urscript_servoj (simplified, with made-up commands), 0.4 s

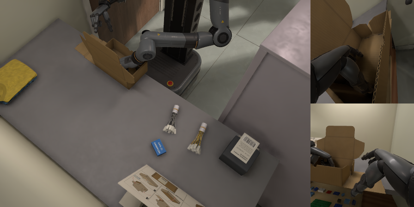R joints -41 30 -20 125 -1 4 48, 403 -180 81, 53 58 -62, 82 -16 55, 71, tips 17 -13 122, 29 105 124, 6 44 75, -13 40 67. L joints 15 33 -42 110 36 -58 -2, 497 50 15, 1 -1 -100, -61 79 -2, 70, tips 17 14 121, 29 -102 124, 6 -44 75, -13 -40 67. Torso joints 651. Base. Camera 1023 600 1146, -37 -26 -89, -59 81 1
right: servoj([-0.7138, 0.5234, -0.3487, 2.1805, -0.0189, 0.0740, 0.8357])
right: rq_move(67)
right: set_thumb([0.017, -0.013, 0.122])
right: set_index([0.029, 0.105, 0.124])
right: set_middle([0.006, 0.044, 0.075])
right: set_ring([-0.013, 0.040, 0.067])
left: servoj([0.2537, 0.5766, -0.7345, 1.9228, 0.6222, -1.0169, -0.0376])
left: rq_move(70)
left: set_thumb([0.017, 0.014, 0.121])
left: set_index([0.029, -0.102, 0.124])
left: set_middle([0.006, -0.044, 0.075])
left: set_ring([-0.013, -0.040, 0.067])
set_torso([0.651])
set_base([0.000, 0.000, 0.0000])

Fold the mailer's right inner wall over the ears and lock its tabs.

right: servoj([-0.7004, 0.5339, -0.3272, 2.0094, -0.0379, 0.4740, 0.7103])
right: set_thumb([0.017, -0.012, 0.122])
right: set_index([0.029, 0.106, 0.123])
left: servoj([0.2455, 0.5721, -0.7423, 1.8980, 0.6120, -1.0024, -0.0414])
left: rq_move(109)
left: set_thumb([0.018, 0.008, 0.122])
left: set_index([0.028, -0.090, 0.127])
set_base([0.000, 0.000, 0.0005])
